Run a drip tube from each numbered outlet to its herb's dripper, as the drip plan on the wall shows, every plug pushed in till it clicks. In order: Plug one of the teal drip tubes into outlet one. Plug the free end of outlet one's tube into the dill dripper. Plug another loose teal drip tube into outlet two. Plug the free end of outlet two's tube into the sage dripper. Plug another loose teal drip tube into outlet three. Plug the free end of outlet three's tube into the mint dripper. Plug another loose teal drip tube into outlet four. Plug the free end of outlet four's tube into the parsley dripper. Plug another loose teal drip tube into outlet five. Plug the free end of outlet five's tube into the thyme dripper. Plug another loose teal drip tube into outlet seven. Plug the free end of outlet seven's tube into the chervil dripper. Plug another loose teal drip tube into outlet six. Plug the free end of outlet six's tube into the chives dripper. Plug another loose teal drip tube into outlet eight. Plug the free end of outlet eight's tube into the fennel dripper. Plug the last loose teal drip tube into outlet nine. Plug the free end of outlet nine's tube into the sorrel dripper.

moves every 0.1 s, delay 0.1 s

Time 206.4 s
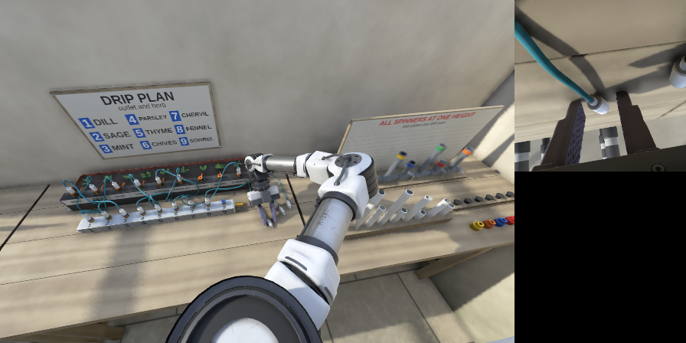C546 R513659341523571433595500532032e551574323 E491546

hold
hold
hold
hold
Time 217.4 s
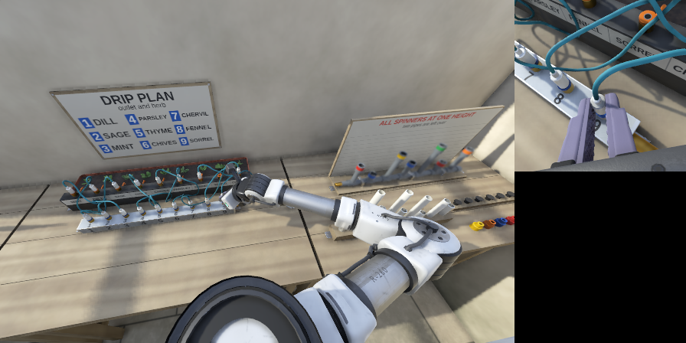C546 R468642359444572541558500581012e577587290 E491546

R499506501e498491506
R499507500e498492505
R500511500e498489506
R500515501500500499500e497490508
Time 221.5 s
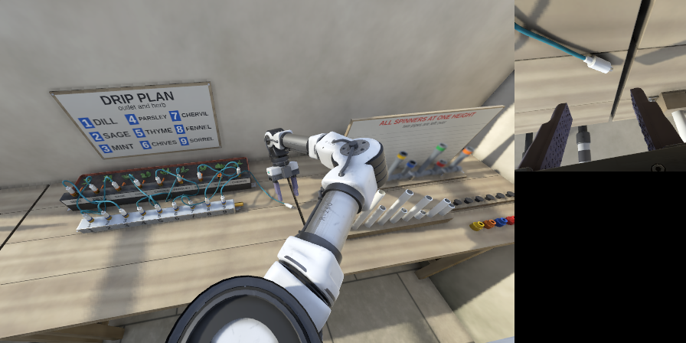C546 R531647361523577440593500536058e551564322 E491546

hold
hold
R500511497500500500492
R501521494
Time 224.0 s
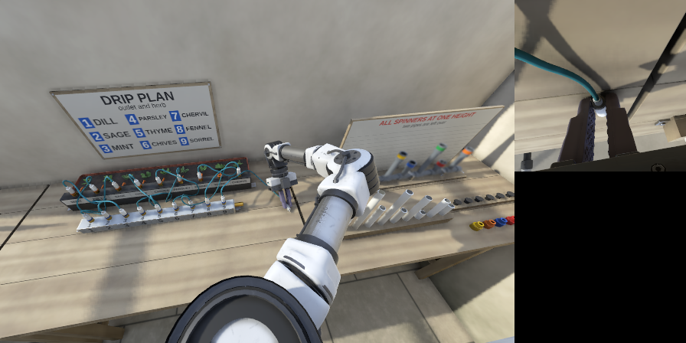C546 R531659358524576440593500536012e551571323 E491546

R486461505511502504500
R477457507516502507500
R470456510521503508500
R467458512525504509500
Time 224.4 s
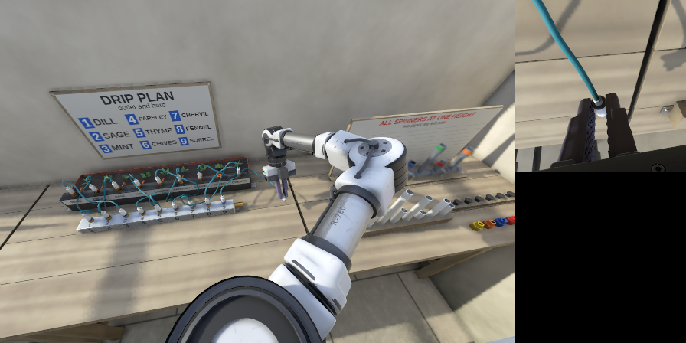C546 R524643361517588456594499534012e556560317 E491546

R462461513527504510500e519477472
R458465514529504510500e519489474
R454473517532505509500e514493480
R450481519533505509500e507493488
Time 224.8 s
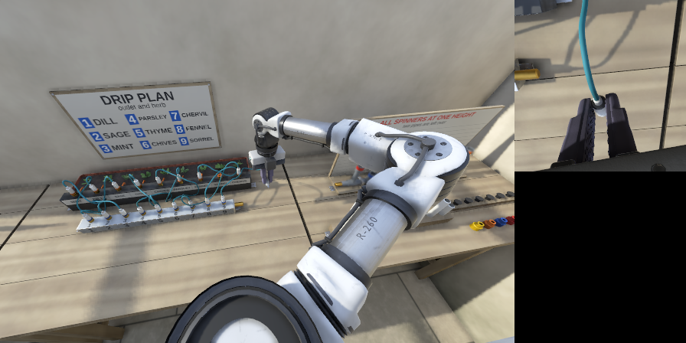C546 R507627367503600495596499528012e563549306 E491546

R447489520533505509500
R445496520532504509500
R444500520531504508500
R445501520529504506500e482516528
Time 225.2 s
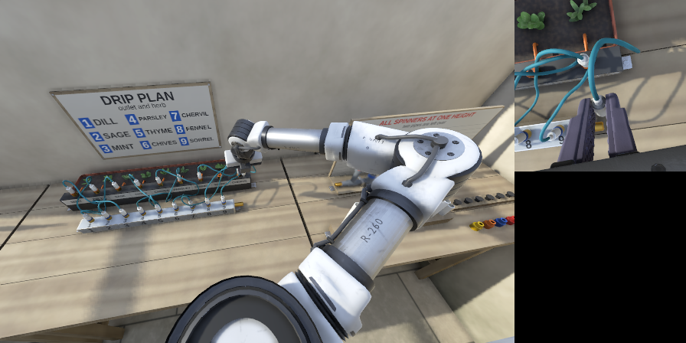C546 R485623375492591542598499521012e564547305 E491546

R447504519526503505500e476528535
R452508517523503504500e473533536
R470516511516502503500e477524526
R489522505509501501500e490517513
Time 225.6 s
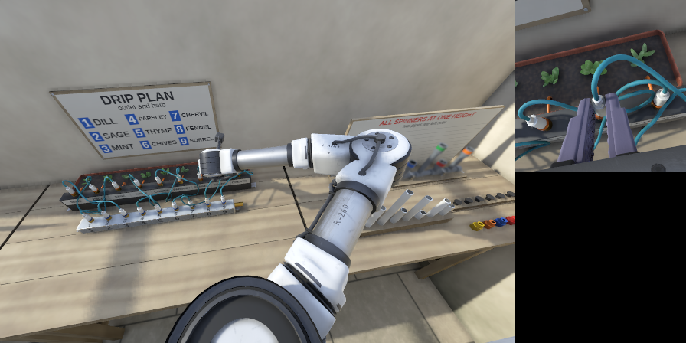C546 R463625382488570571599500517012e554556318 E491546

R500517501e496510505
R501508500501500500500
hold
hold
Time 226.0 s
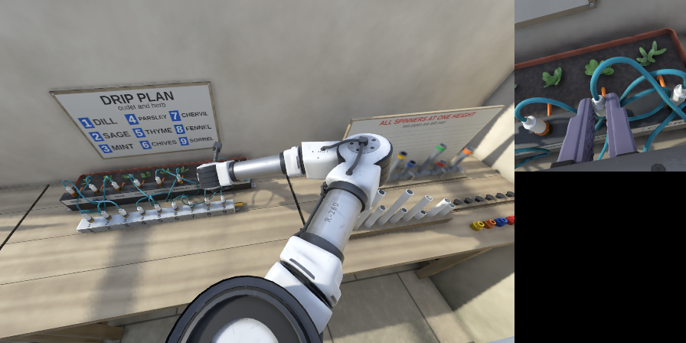C546 R462630383488566574599500516012e551561321 E491546

R502502500
R504505499
R503506499
R500504500
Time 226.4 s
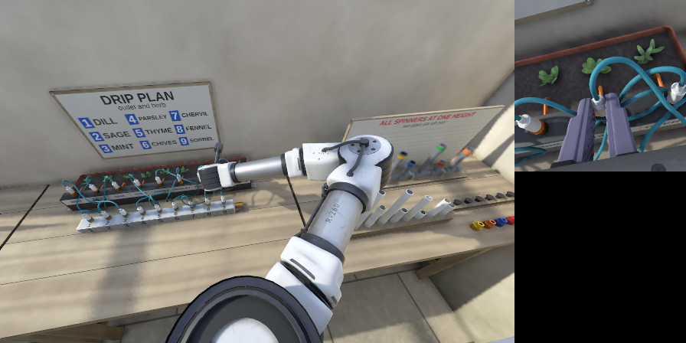C546 R463631383488566574599500516012e552561321 E491546

R494502503
R489502506
R488503506
R489504505
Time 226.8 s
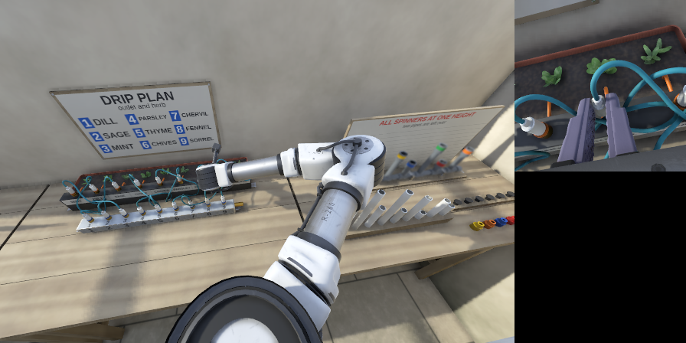C546 R460632384488566574599500516012e550562323 E491546

R490505505
R492503505
R496493502
R503484499
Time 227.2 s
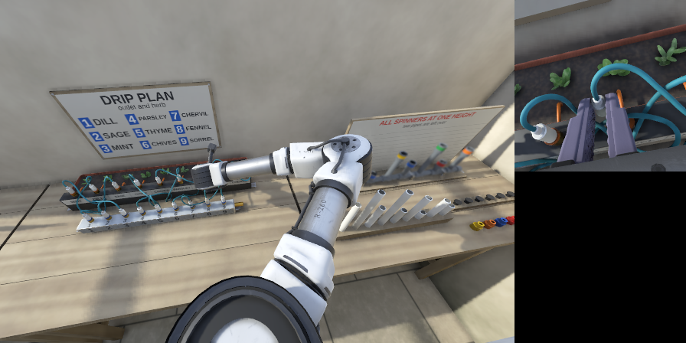C546 R456634386488566574599500516012e546564326 E491546

R513487494
R520496490
R515501492
R505501497
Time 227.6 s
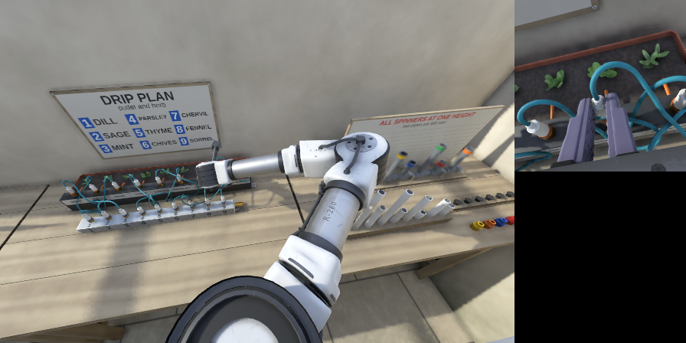C546 R462630383488566574599500516012e550560322 E491546

hold
hold
hold
R500504501
R500508501
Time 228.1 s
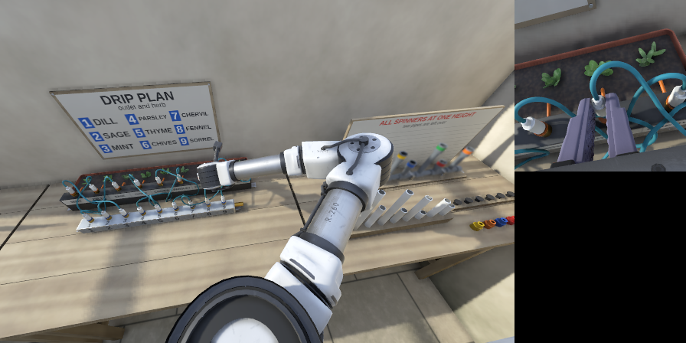C546 R462630383488566574599500516012e551560321 E491546

R501507495
R502503489
R503502484
R503504483
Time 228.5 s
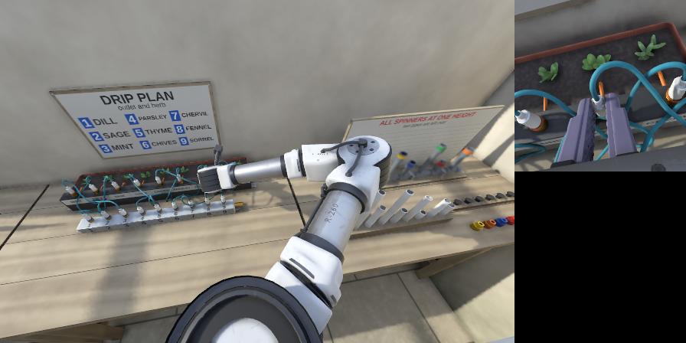C546 R463632381488566574599500516012e552562321 E491546

R503505483
R503503484
R502492492
R499483503
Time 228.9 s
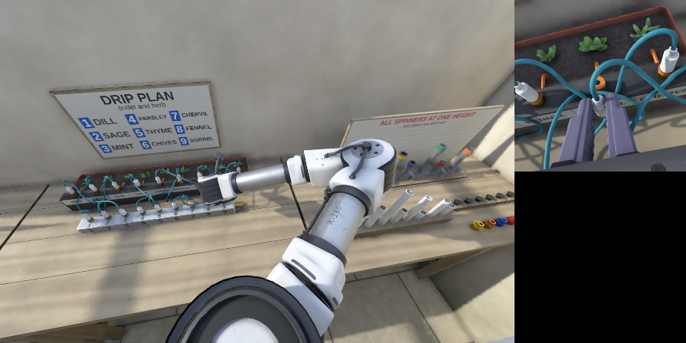C546 R464634374488566574599500516012e554563320 E491546

R496487520
R494498532
R496502524
R499501509
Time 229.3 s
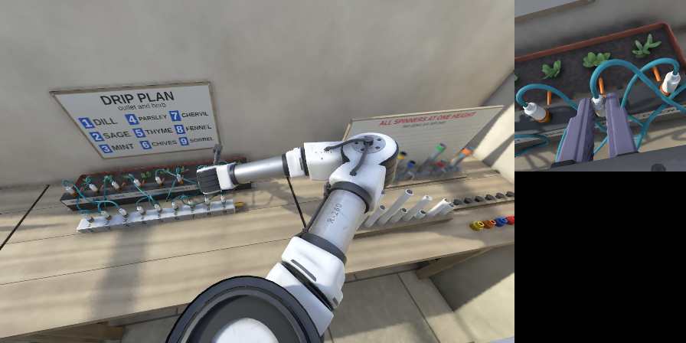C546 R463629381488566574599500516012e552559321 E491546

hold
hold
R496495499
R492490499
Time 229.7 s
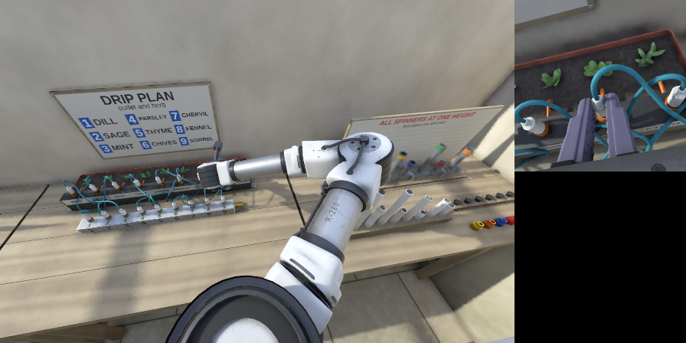C546 R463629383488566574599500516012e551560321 E491546

R494491498
hold
hold
hold
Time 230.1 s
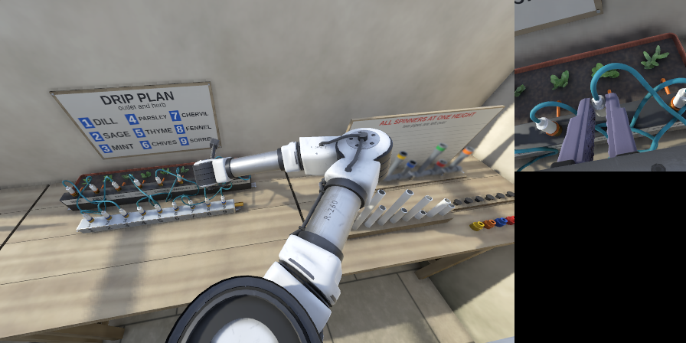C546 R460627383488566574599500516012e550558322 E491546

R504506502498500500500
R507511503497500500500
R505512502
R502511501
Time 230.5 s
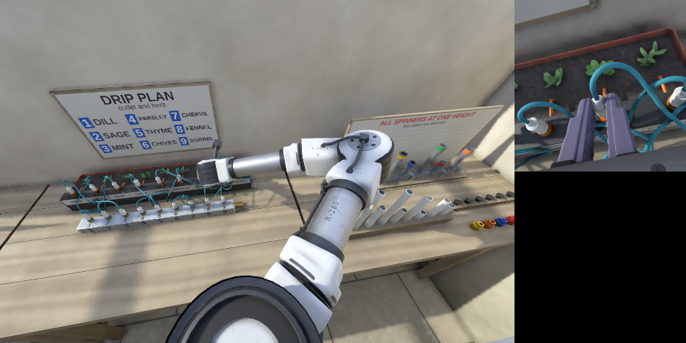C546 R462629383488568573599500516012e551559321 E491546

R500509500
R500508500
R500510500
R500516500
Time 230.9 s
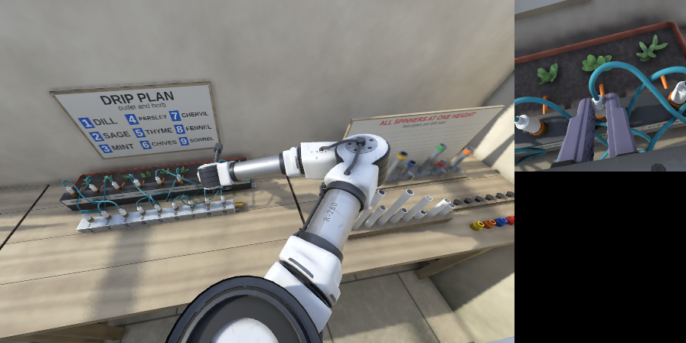C546 R462633384488567573599500517012e551561322 E491546

R500521500
R501524500
R501525500
R501522500
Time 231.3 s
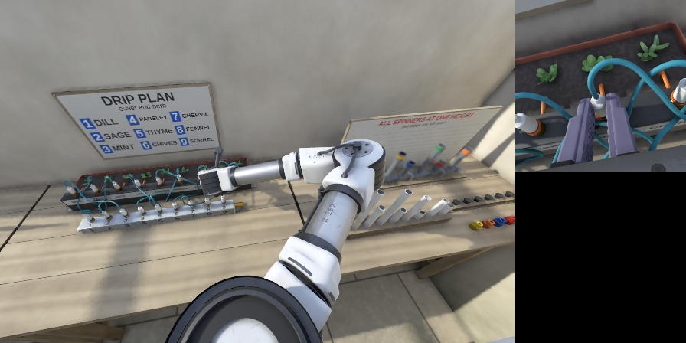C546 R462635384487564576599500517013e551565323 E491546

R501509500e498500501
R501500500e500494499
R501498500
hold
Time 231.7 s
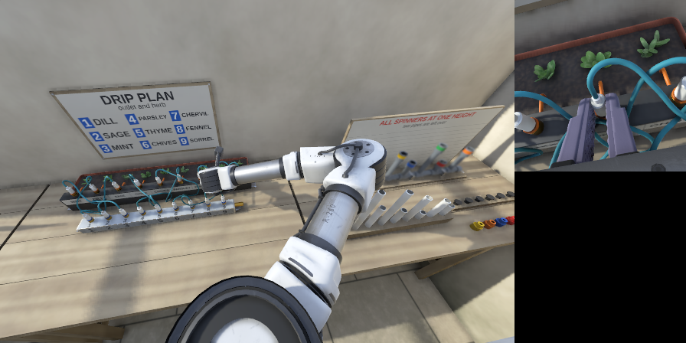C546 R462635383488567573599500517012e551564322 E491546

hold
R500498500500501499518
hold
R501498500500500500500
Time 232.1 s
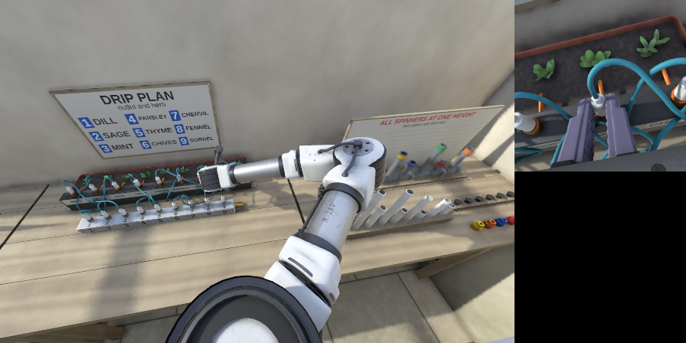C546 R462635383488568573599500516012e551563322 E491546

hold
R500500499
hold
hold
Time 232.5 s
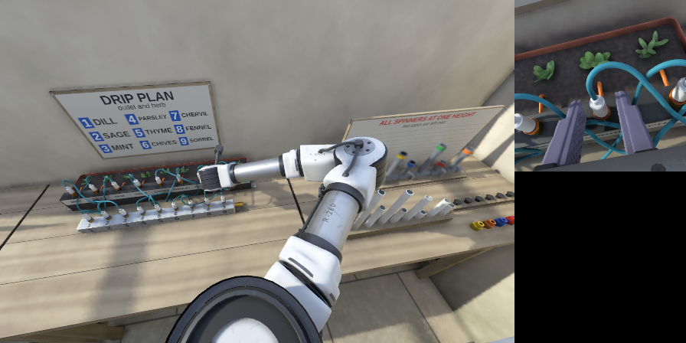C546 R462635384488568573599500516030e551563322 E491546

hold
R501490489
R500479478499500500500
R492469468497499499500
R482466463495497499500
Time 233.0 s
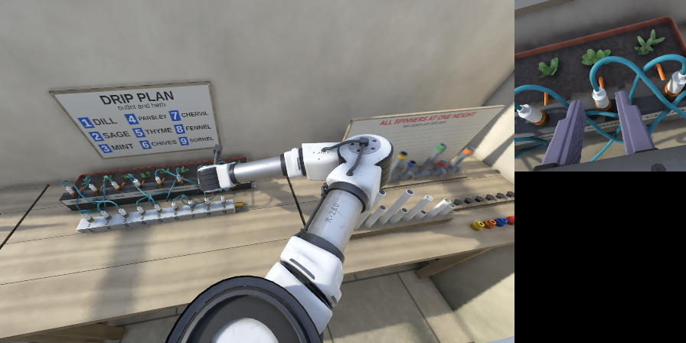C546 R462630379488568572599500516030e552560321 E491546

R473472458493496499500
R466480454492496498500
R463485452491495497500
R463488451490495498500
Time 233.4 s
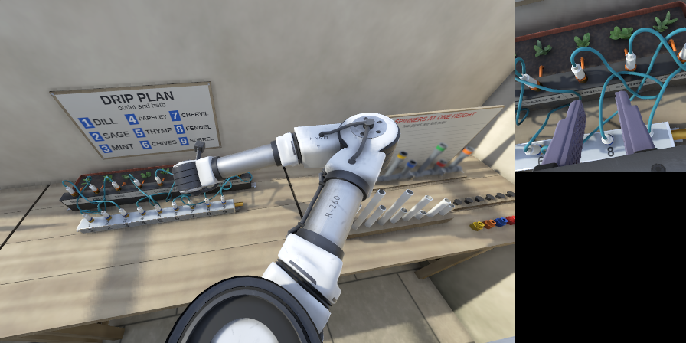C546 R452618362486574565598500521030e546549322 E491546

R463489451490495498500e465493517
R463489451490495497500
R463489452491495497500e455499518
R465489454492495498500e456512519
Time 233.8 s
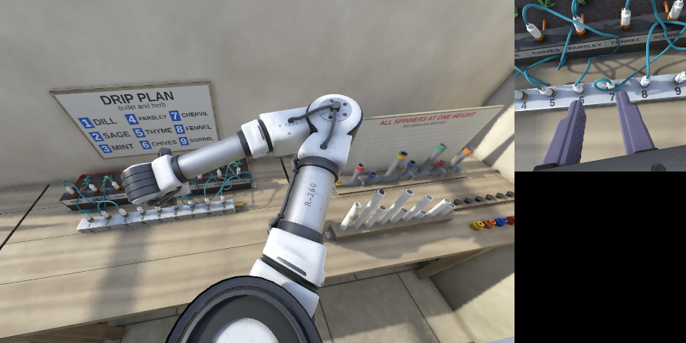C546 R436613341485583553596500528030e530545329 E491546

R472491462494497498500e461511515
R480494473496498499500
R489497485
R496499495
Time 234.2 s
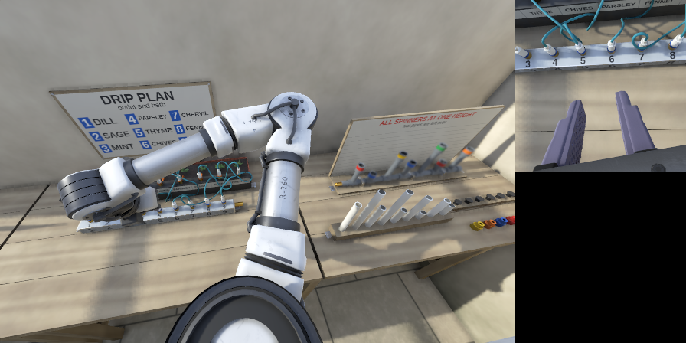C546 R424609325485588545594500533030e514547335 E491546

hold
hold
hold
hold
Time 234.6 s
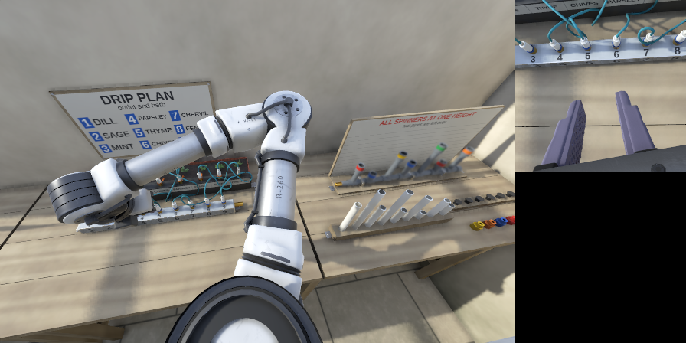C546 R423609323485588544594500533030e512547335 E491546

hold
hold
hold
hold
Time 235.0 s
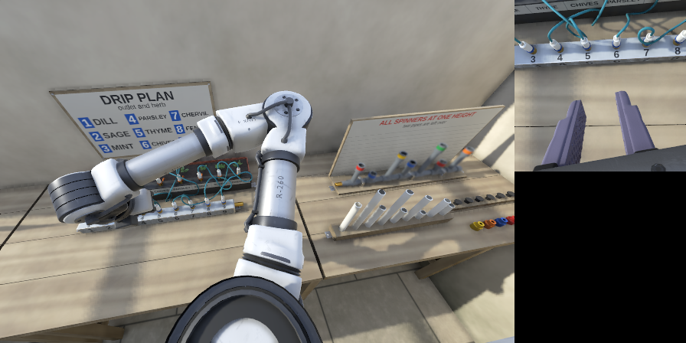C546 R423609323484588544594500533030e513547335 E491546

hold
hold
hold
hold
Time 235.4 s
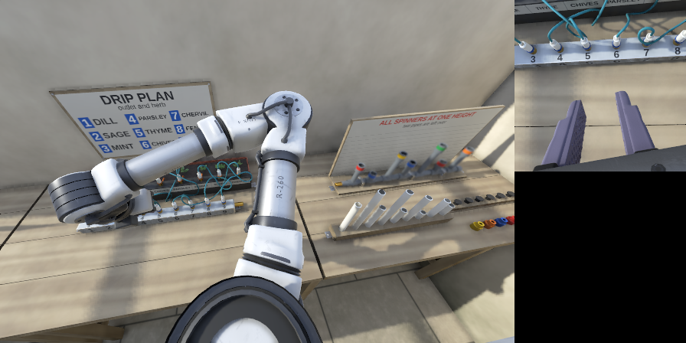C546 R423609323484588544594500533030e513547335 E491546

done
